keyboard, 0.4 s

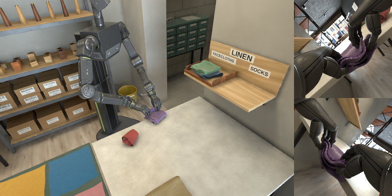R -62 882 1015, 49 86 -16, 78 -51 -35, 21, tips 13 23 104, 18 56 105, 3 56 105, -11 57 102, -24 57 92. L 2 888 1069, 15 88 -45, -34 48 81, 8, tips 14 -32 103, 17 -52 105, 3 -52 104, -11 -48 102, -23 -50 92. Base. Camera 907, -4 58 81, 100 8 0

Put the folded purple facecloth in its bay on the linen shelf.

R> a2 r1 k1 l1 z16 thumb 1 -2 0 index 0 3 -1 middle 0 4 0 ring 0 3 0 little 0 3 0 L> x8
